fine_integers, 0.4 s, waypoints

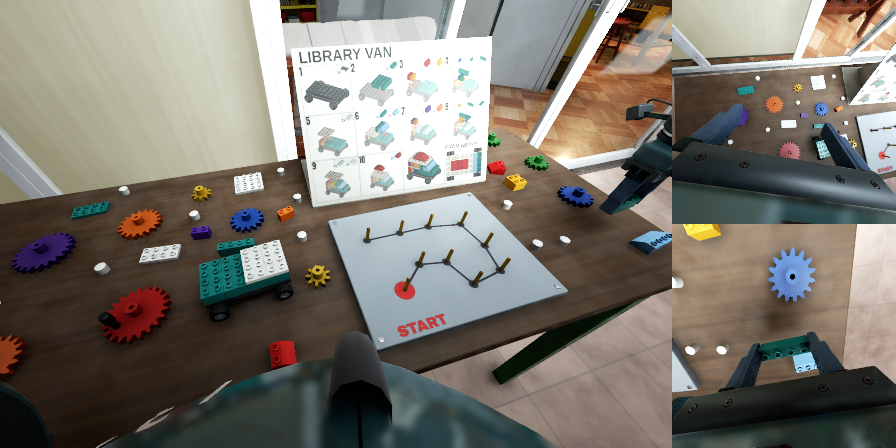R 525 -508 64, 0 0 -100, 42 -91 0, 63. L 369 401 340, 56 1 -83, 0 -100 -1, 110. Base. Head 4 46. Camera 110 5 398, 70 4 -72, 6 -100 0
52513,-50811,6397,30668,6758,41,6294,36861,40141,34017,-29929,16,-9226,11000,0,0,0,612,8004

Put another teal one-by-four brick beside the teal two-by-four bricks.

50257,-42610,9652,29702,10084,-50,5163,36857,40143,34020,-29930,17,-9228,11000,-2,2,0,591,8004
